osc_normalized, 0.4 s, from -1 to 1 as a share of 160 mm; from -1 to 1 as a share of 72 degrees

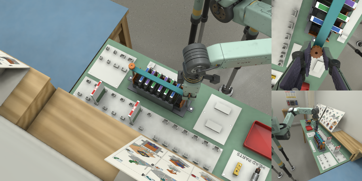R 612 -25 148, 0 0 -100, -97 -25 0, 23. Base. Camera 1029 35 1146, -33 -22 -92, -39 92 -9

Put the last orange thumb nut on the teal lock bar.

[-0.001, 0.001, -0.030, 0.001, 0.001, 0.030, 1.00, 0.000, 0.000, 0.000]
